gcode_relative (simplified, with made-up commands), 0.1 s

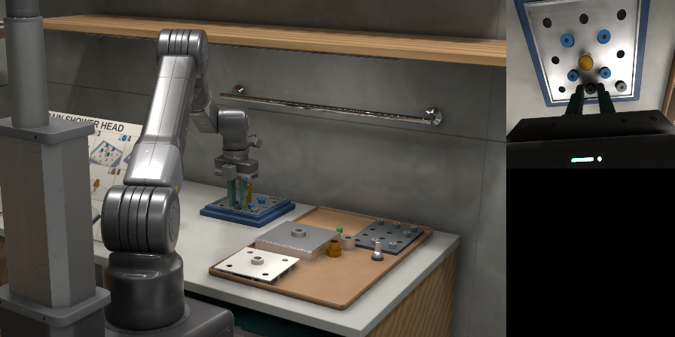R 693 225 43, 7 0 -100, 1 -100 0, 22. Base. Camera -892 -849 677, 81 52 -27, 55 -84 1

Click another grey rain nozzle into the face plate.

G91 G1 X0.1 Y-0.1 Z3.1 A0.0 B0.0 C0.0 S31.2
